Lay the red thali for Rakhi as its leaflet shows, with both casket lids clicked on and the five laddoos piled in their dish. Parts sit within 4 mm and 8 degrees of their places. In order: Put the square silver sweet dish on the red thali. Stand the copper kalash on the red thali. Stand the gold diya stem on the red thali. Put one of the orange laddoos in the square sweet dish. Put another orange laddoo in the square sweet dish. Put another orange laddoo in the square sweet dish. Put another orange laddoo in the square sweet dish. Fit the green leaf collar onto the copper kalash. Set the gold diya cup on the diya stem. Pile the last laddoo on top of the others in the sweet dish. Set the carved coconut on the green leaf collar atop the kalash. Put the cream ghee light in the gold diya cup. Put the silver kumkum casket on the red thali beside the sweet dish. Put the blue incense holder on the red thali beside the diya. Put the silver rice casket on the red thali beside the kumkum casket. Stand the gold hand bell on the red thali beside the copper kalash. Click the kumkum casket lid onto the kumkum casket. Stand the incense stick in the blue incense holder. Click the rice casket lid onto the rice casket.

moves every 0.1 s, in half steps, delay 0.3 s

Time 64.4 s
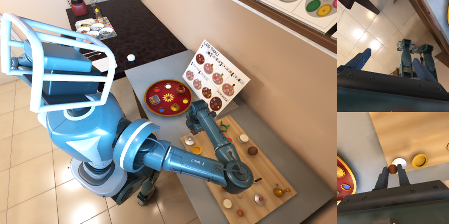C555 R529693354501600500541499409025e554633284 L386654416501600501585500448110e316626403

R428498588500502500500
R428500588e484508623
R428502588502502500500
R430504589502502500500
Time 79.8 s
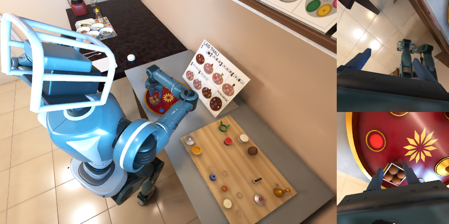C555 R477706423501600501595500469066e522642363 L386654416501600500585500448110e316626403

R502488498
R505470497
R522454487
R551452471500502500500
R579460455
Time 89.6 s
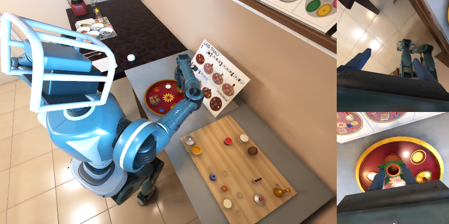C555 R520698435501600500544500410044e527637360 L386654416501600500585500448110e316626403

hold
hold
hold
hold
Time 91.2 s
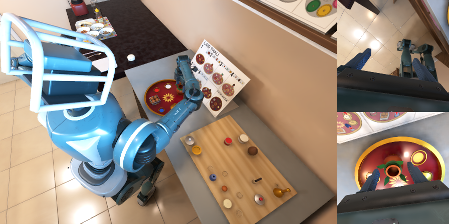C555 R520699436501600500544500410074e527637360 L386654416501600500585500448110e316626403

R505450482
R510452461500504500500
R518462430500510500500
R522468406500516500500
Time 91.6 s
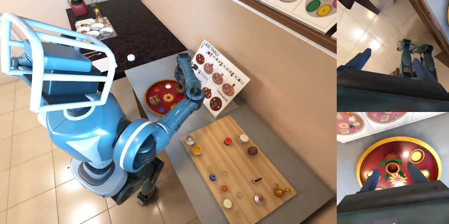C555 R520692434501600501544500410074e529634359 L386654416501600500585500448110e316626403

R524478392498520500500e573488404
R527484387498522500500
R527494387498524500500
R527502387498526502500
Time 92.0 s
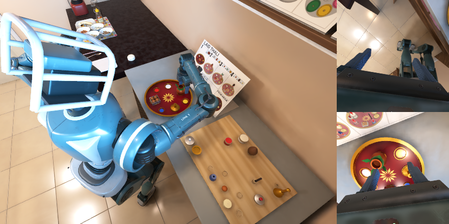C555 R524685417501600501535501406074e543632343 L386654416501600500585500448110e316626403

R525516388498528502500
R524532390498528502500
R524544394498528500500
R523548396498526500500
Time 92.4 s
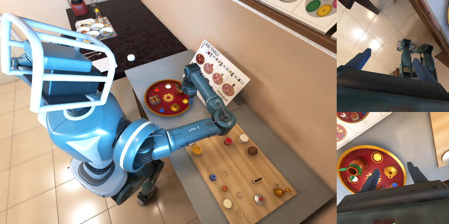C555 R530685394501600501517501402074e553632322 L386654416501600500585500448110e316626403

R525544397498526500500
R526538395500526502500
R526526391500528502500
R525512388500526500500
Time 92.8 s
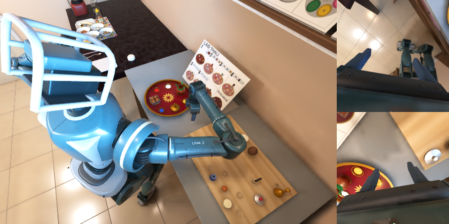C555 R535694372501600500498500400074e556635300 L386654416501600500585500448110e316626403

R525504388498524500500
R525500388498522500500
R523500396500520500500
R522500406500516500500
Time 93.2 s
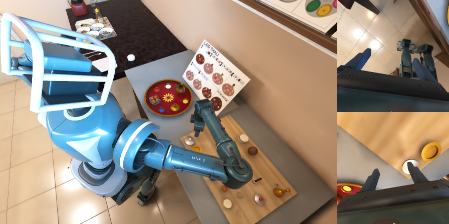C555 R540698349501600500480500402074e552632275 L386654416501600500585500448110e316626403

R517502428
R511500451498504502500
R506500475
hold
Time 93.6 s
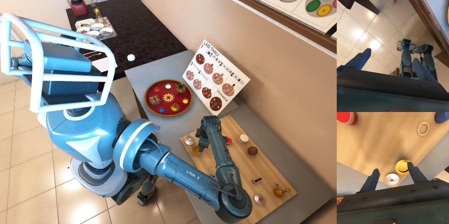C555 R545698329501600500469500405074e542626256 L386654416501600500585500448110e316626403

R500500498500500500500
hold
hold
B498504500
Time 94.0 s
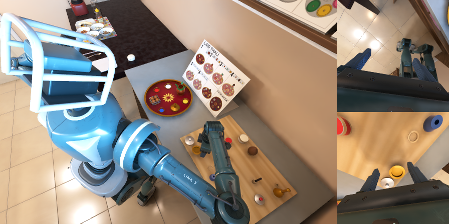C555 R545698326500600500468500405074e540625253 L386654416501600500585500448110e316626403

B494511501
B490518501
B489519502
B492514501
R502502500
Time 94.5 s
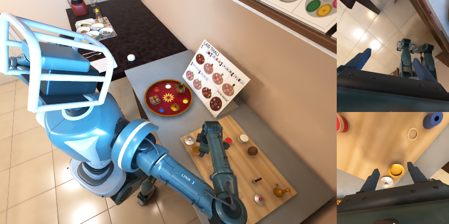C555 R541698327500600500468500405074e536625254 L382654416500600500585500448110e312626403

hold
hold
hold
hold
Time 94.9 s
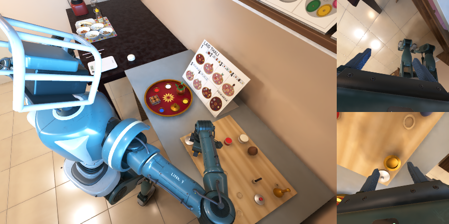C555 R537698327500600500469500405074e532625254 L377654416501600500585500448110e307626403

hold
R500516500
R502530500
R502536500
R500532502
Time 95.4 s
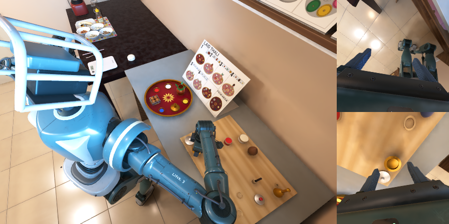C555 R537699327500600500469500405074e532625254 L377654416501600500585500448110e308626403

R498526500
R500518500
R502510500
hold
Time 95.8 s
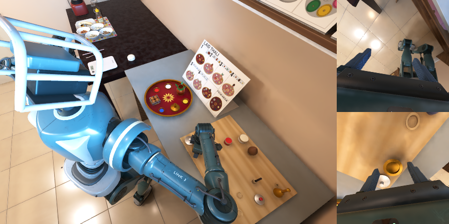C555 R537705327500600500469500405074e534626256 L377654416501600500585500448110e308626403

hold
hold
R498500500500500500470
hold
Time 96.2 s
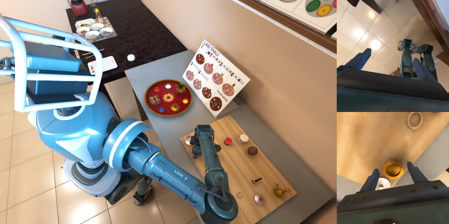C555 R537707327500600500469500405074e534626256 L377654416501600500585500448110e308626403

R500500500
hold
hold
hold
R500500500500500500492
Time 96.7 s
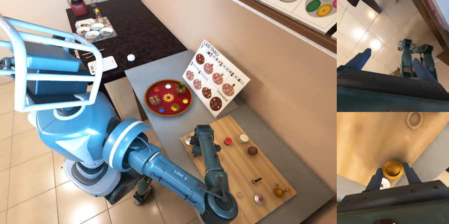C555 R537707327500600500469500405051e534626256 L377654416501600500585500448110e308626403

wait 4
R500476502
R497452510500498500500
R484442538500492500500
R474448569500484500500
R466468594500474500500
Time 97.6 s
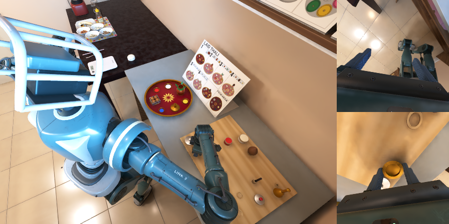C555 R537704328500600500469500405051e533626256 L377654416501600500585500448110e308626403

R462486606500468500500
R461490610500466500500
R462480608500464500500e535520618
R462466604500462500500
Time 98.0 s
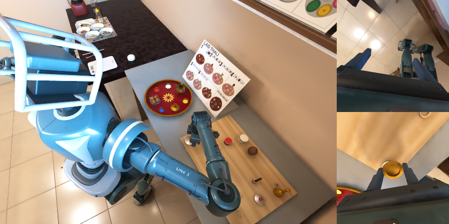C555 R531695343500600500482500402051e542631272 L377654416501600501585500448110e308626403

R463456600502462500500
R463462602502462500500
R462476604502464500500
R462494608500464500500
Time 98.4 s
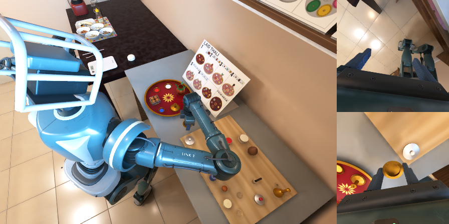C555 R523690365501600499508499400051e548634296 L377654416501600501585500448110e308626403

R462510606500468500500
R464522596502474500500e473504597
R470528582502480500500e472508579
R481528558502488498500e478512553
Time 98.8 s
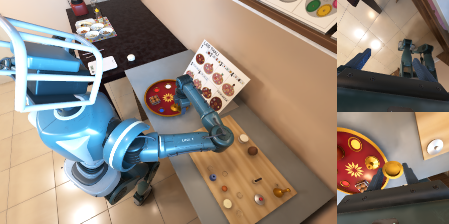C555 R515686387500600499534499406051e545636321 L377654416501600501585500448110e308626403

R489528533e486516528
R498520512e495508509
hold
R502500500
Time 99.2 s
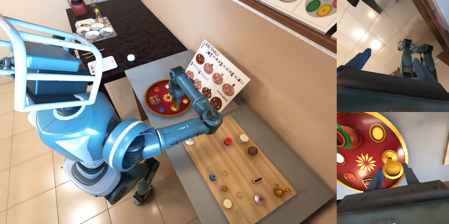C555 R510692402501600500545499411051e540638333 L377654417501600500585500448110e308626403

R500498500
hold
R500504498
R500510498
R500512500
